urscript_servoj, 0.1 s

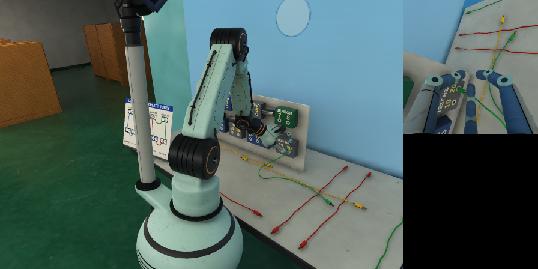R joints -21 33 124 77 -46 137, 523 19 175, 61 -50 -62, -65 14 -75, 24, tips 0 -20 147, 17 10 147, -18 10 147. Torso joints 318. Base. Camera -413 -542 738, 57 71 -41, 76 -65 -7
servoj([-0.3626, 0.5698, 2.1613, 1.3355, -0.7984, 2.3929])
rq_move(211)
set_thumb([0.000, -0.020, 0.147])
set_index([0.017, 0.010, 0.147])
set_middle([-0.018, 0.010, 0.147])
set_torso([0.318])
set_base([0.000, 0.000, 0.0000])

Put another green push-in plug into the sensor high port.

servoj([-0.3508, 0.5769, 2.1157, 1.4796, -0.8380, 2.3850])
rq_move(212)
set_middle([-0.018, 0.011, 0.147])
